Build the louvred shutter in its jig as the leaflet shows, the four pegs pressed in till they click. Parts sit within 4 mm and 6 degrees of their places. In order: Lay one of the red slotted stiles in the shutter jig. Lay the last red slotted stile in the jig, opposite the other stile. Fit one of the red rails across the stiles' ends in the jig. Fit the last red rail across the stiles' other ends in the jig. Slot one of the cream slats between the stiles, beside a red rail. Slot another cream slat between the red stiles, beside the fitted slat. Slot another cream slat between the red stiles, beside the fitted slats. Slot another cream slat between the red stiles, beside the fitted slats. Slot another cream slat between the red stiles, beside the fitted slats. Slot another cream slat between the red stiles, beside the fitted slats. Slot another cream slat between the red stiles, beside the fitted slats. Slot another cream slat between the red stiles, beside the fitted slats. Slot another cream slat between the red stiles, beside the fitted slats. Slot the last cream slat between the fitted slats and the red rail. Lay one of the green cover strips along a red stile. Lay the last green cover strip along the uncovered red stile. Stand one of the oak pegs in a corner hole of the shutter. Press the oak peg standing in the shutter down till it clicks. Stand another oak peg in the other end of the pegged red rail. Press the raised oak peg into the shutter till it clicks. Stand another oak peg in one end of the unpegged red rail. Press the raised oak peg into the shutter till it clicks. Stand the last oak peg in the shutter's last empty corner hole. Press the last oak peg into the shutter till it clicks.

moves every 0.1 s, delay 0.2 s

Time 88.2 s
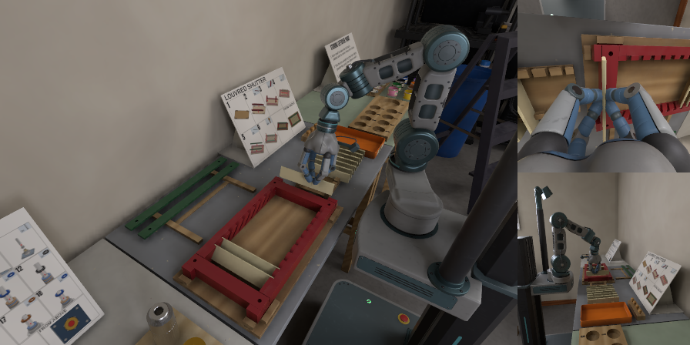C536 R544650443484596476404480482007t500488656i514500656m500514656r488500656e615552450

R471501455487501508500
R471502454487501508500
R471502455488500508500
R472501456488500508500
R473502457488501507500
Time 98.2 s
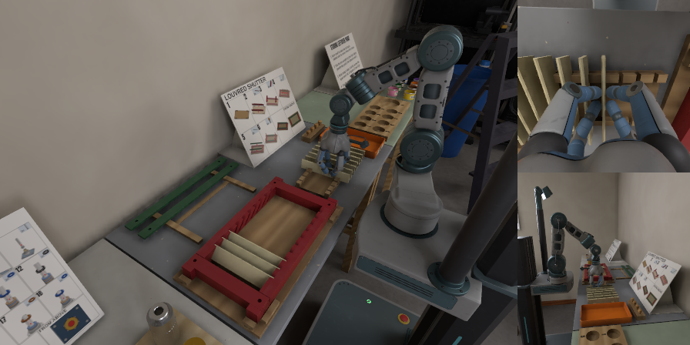C536 R568665478501600500402501479016t500483658i518500657m500518658r482500657e616552452

Rt500500499i495500500m500499500r505500500
Rt500509495i487500493m500486492r513500493
Rt500518489i474500483m500472482r525500483
Rt500525484i466500473m500463472r534500473
R500497500t500523485i467500475m500465474r533500475
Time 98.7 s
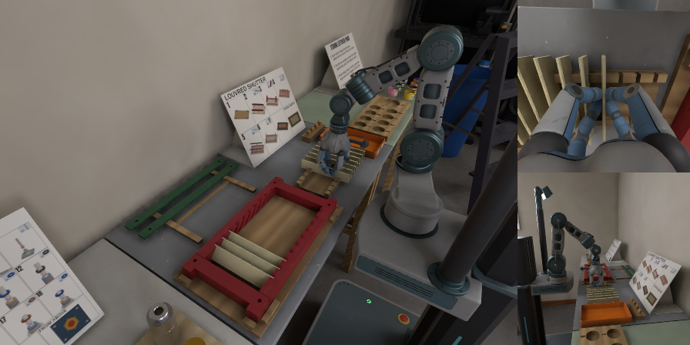C536 R568665478500600500402501479009t500486657i514500657m500515657r486500657e616552452

R500492500i468500476
R500482499t500522486r532500476
R499473497
R496472492498500501500
R491476486496500502500
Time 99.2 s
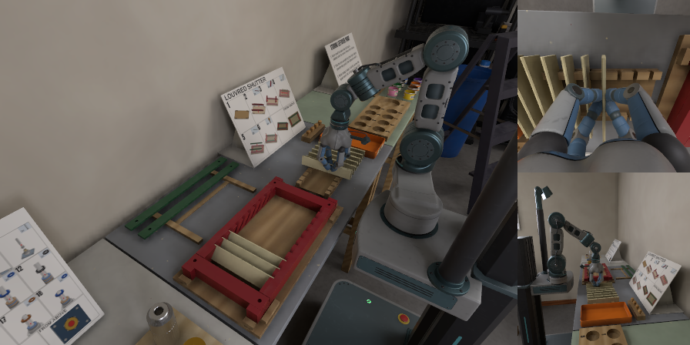C536 R568659478500600500402500479007t500488656i513500656m500513657r488500656e619552450

R484485476493500504500
R478493467491500505500
R474499460489500506500
R472501457488500507500
R472501455487501507500
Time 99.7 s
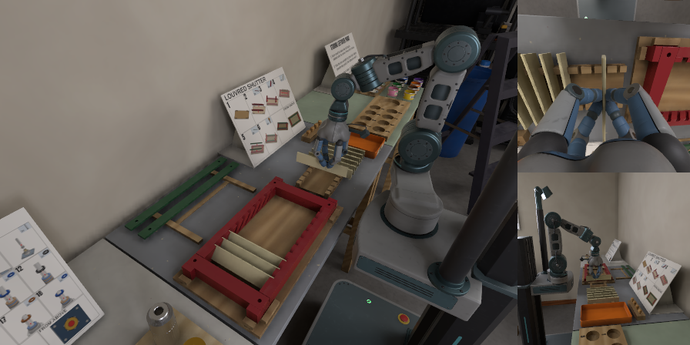C536 R560650466494599491403492479007t500488656i513500656m500513657r488500656e623552448

R471501454487501508500
R471501455487501508500
R471501455487500508500
R471501454487500508500
R471501454487500508500e478504505
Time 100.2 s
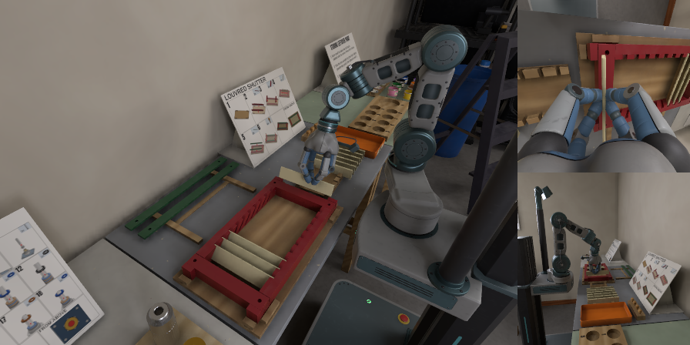C536 R543651443480593470405474484007t500488656i513500656m500513657r488500656e616552450

R472501454487501507500e477505502
R473502455487501507500e473506501
R471502456487501508500e472506499
R472502457488501508500
R477504462490501507500
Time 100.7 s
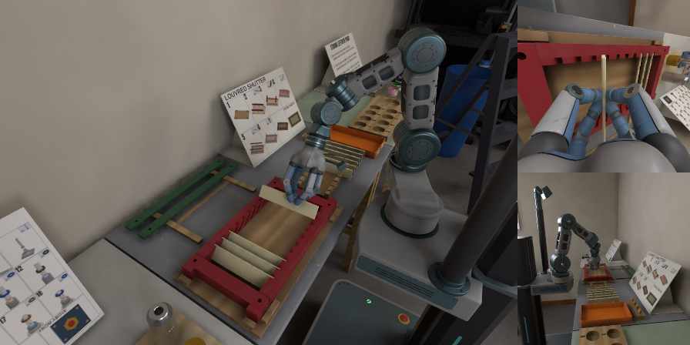C536 R527651419468581452409459492007t500488656i513500656m500513657r488500656e603554452

R480507469493500505500
R484510477495500503500
R490511483
R494509491
R497505496
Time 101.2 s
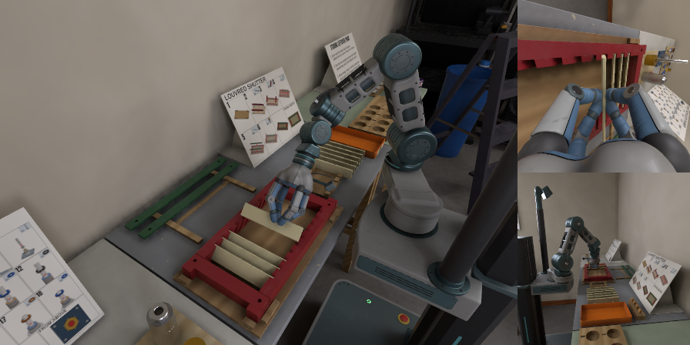C536 R515654402461571442413451498007t500488656i513500656m500513657r488500656e589557450

hold
R500501499
hold
Rt500521487r532500475
hold
